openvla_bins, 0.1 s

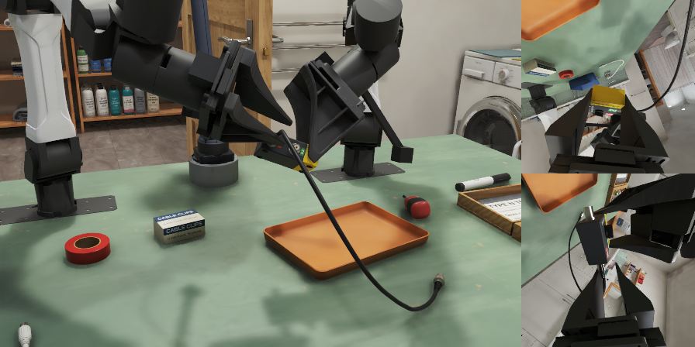R 22 -52 616, 94 35 6, 32 -90 29, 25. L 65 -20 669, -71 64 -28, 22 -18 -96, 50. Camera 384, 1 -94 -35

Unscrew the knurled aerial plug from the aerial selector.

128 129 129 128 128 127 85 128 128 128 128 128 128 135
